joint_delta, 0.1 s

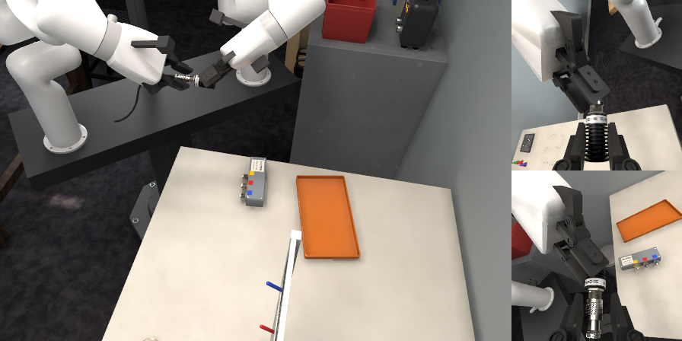R joints 14 -39 10 147 61 49 -48, 377 -61 294, 25 75 -61, 69 -58 -43, 30. L joints 14 -14 6 127 65 69 -155, 407 7 291, -12 -84 -53, -58 49 -65, 24. Camera 1081 -305 856, -53 35 -77, 51 86 4

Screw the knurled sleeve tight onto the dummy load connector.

R466407666544378345513500 L500499500501501500500476
